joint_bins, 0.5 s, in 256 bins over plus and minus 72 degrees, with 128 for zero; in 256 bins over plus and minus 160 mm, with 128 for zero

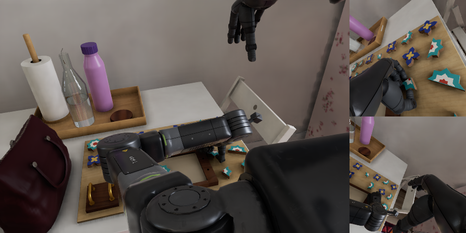R joints 130 14 -77 97 -93 102 -98, 437 21 409, 0 0 -100, 100 0 0, 96, tips 15 -12 123, 21 106 124, 4 106 125, -13 107 122, -28 104 102. L joints 75 21 -87 102 32 -97 102, 508 58 11, 0 0 -100, -92 -40 0, 16, tips 17 -25 106, 17 -69 107, 6 -43 74, -10 -40 66, -22 -39 60. Torso joints 206. Base. Camera -105 247 621, 82 -9 -57, -15 -99 -6

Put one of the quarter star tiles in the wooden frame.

128 128 128 128 128 128 128 255 128 128 128 128 128 128 128 128 128 128 128 128 128 128 128 128 128 128 128 128 128 128 19 128 124 128 128 135 128 128 128 128 128 128 128 128 128 128 128 128 128 128
